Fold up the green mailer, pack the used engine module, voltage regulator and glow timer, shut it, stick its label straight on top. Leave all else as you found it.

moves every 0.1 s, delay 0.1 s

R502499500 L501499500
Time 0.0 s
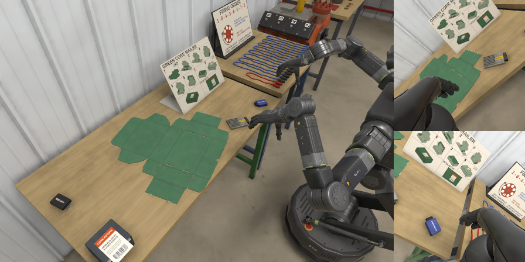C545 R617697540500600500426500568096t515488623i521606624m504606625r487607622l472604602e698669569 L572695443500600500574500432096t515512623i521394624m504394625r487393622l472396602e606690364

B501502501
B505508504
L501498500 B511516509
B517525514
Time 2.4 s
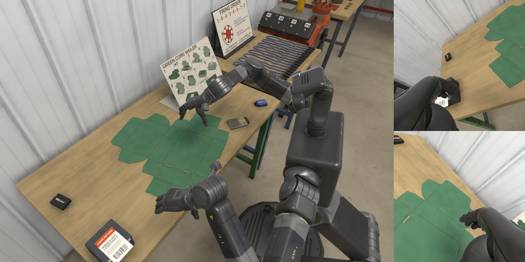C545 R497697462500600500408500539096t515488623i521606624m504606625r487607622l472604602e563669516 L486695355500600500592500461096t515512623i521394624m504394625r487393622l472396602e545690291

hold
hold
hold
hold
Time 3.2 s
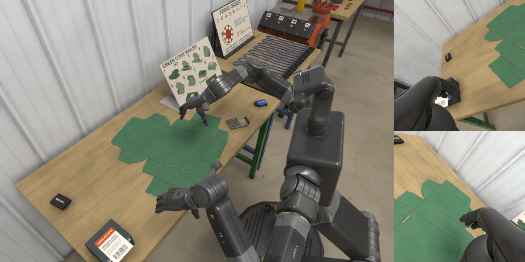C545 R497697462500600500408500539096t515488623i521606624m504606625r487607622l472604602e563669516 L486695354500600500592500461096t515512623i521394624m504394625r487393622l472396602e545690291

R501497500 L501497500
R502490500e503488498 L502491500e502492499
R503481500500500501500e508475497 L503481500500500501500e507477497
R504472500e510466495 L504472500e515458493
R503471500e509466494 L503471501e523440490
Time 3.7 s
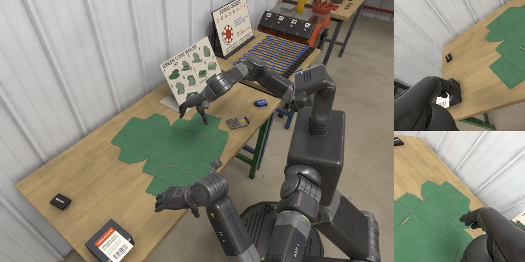C545 R497692461500600500408500539096t515488623i521606624m504606625r487607622l472604602e566660515 L486690354500600500592501461096t515512623i521394624m504394625r487393622l472396602e548680290

R501473501e508468494 L501471501e524434492
R500477501e507471494 L499476502e518443496
R499482502e506474495 L498481502e511458498
Re504482497 L498490502e506474499
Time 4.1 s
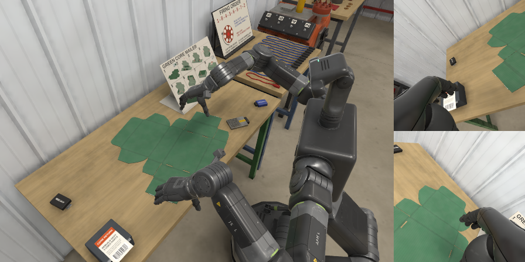C545 R497681461500600500408500539096t515488623i521606624m504606625r487607622l472604602e569647513 L487679354500600500592500461096t515512623i521394624m504394625r487393622l472396602e557656288

R500498501500500499500 Le502489500
R500501501 L500500501500500499500
R500498501
R501497501500500501500
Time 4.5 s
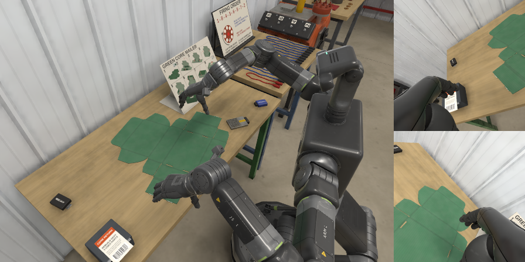C545 R496681462501600500408501539096t515488623i521606624m504606625r487607622l472604602e569646512 L486678354501600500592499461096t515512623i521394624m504394625r487393622l472396602e557652288

hold
R502498500
R502500497497500500500 L502498501
R502504493493500499500
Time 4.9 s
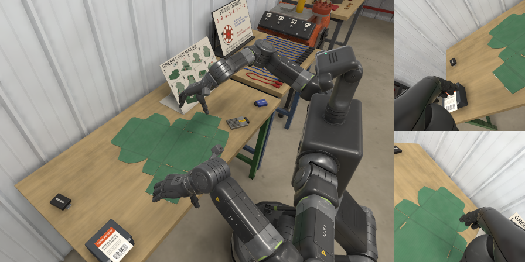C545 R497681461501600499408501539096t515488623i521606624m504606625r487607622l472604602e570646513 L486678354501600500592499461096t515512623i521394624m504394625r487393622l472396602e557652288

R502508487488501498500e499507502
R502511481483502498500e499507502
R503512474478503497500e498511502
R505512469473504495500e497518503
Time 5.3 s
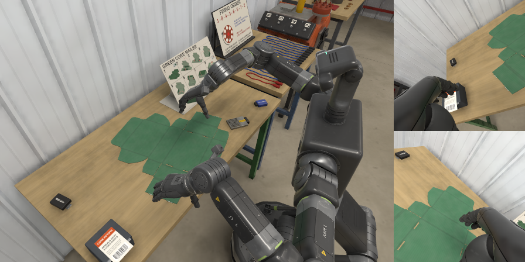C545 R497684454503598481409511540096t515488623i521606624m504606625r487607622l472604602e569650514 L486678354501600500592499461096t515512623i521394624m504394625r487393622l472396602e557652288

R506509464468506493500e498520504
R507507460463508490500e499523505
R507501459458511488500e500527506
R507493459453514484500e501531507
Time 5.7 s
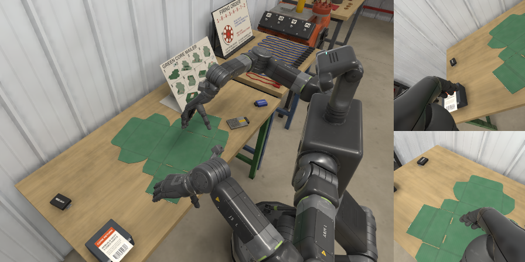C545 R500687434510572432418545535096t515488623i521606624m504606625r487607622l472604602e569659516 L486678354501600500592499461096t515512623i521394624m504394625r487393622l472396602e557652288

R506485463450516480500e502533506
R502476469447518475500e503535505
R496468478444520471500e505536505
R489459490443521467500e506535504
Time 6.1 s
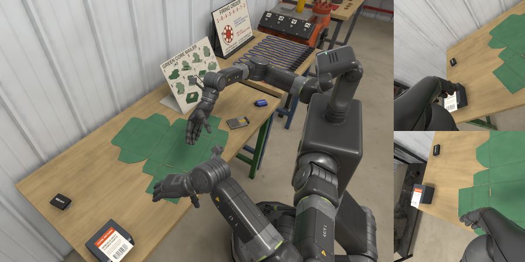C545 R501678420505515401442581509096t515488623i521606624m504606625r487607622l472604602e570673518 L486678354501600500592499461096t515512623i521394624m504394625r487393622l472396602e557652288

R483447504441520466500e506530503
R478438518440518465500e506525501
R474438532440516465500e505523500
R469444546439514463500e505522499
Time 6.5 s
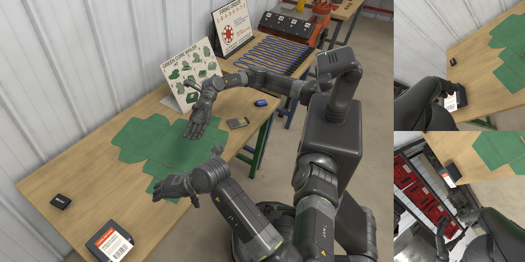C545 R489650426461439431484578440096t515488623i521606624m504606625r487607622l472604602e572683519 L486678354501600500592500461096t515512623i521394624m504394625r487393622l472396602e557652288

R466457560436512461500e505523499
R464472571435510459500
R465492576435508459500
R468509578433506459500
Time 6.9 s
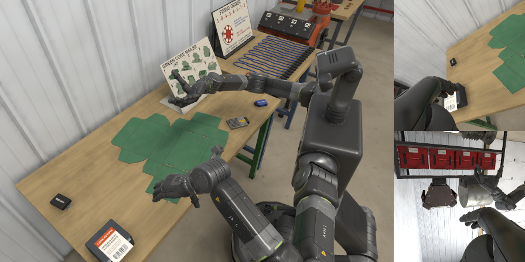C545 R474638451421439491499516401096t515488623i521606624m504606625r487607622l472604602e575691519 L486678354501600500592499461096t515512623i521394624m504394625r487393622l472396602e557652288

R473528574433505459500
R478543568433504459500
R486553557434503461500
R494562546434503461500
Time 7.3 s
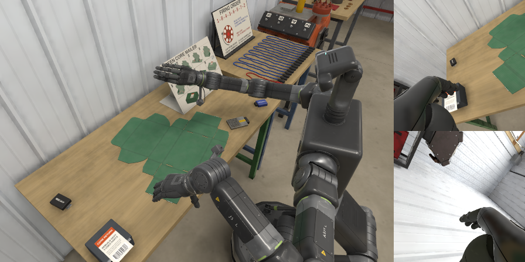C545 R462654481404507525476435428096t515488623i521606624m504606625r487607622l472604602e578699519 L486678354501600500592499461096t515512623i521394624m504394625r487393622l472396602e557652288

R502563533438504463500e507521493
R507556524448506465500e503515492
R509547519463507467500e498507494
R510540517477508470500e495499496
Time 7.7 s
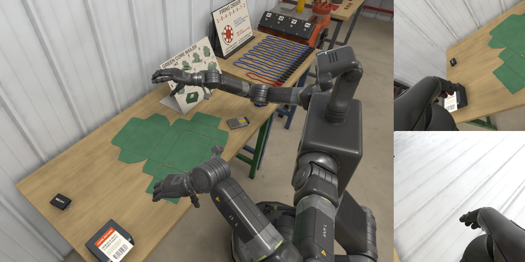C545 R464684494430571497429430498096t515488623i521606624m504606625r487607622l472604602e580705517 L486678355501600500592499461096t515512623i521394624m504394625r487393622l472396602e557652288

R513538515486508471500e495497497
R517536512490507473500e495496497
R520534510491506474500e495498497
R522529507492505475500e495497498
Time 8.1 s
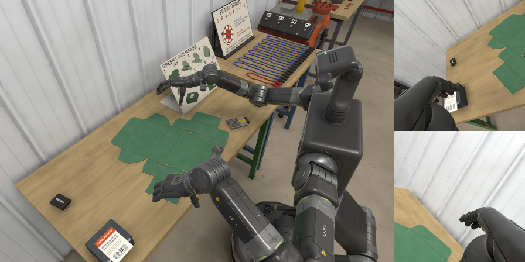C545 R470699498458590489410459514096t515488623i521606624m504606625r487607622l472604602e579705515 L486678354501600500592499461096t515512623i521394624m504394625r487393622l472396602e557652288

R523527506494504477500e496497498
R524525506497503478500e497497498
R524526509500502480500e498498498
R522525511504502482500e498499499
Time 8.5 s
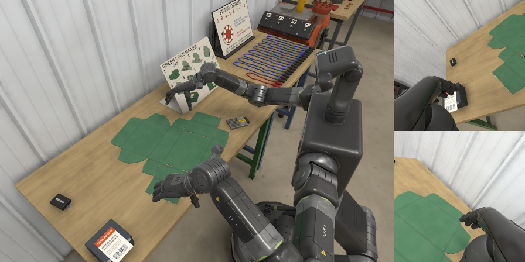C545 R480711501488598484403492521096t515488623i521606624m504606625r487607622l472604602e578704515 L486678354501600500592499461096t515512623i521394624m504394625r487393622l472396602e557652288

R521524513506502483500e499500499
R519520513507501485500e499500500
R516515511506501488500e499499500
R513511509505501491500
